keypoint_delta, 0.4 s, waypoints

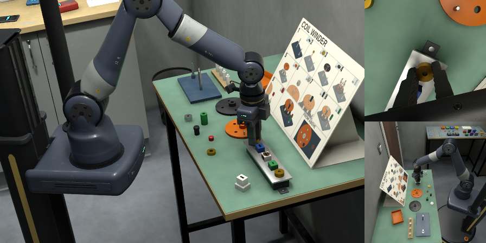R 112 921 1445, 0 100 0, 52 0 85, 23. Base. Camera 968, -5 50 86, 99 10 0

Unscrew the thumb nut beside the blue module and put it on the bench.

R498500501529499517470499481 B500500500
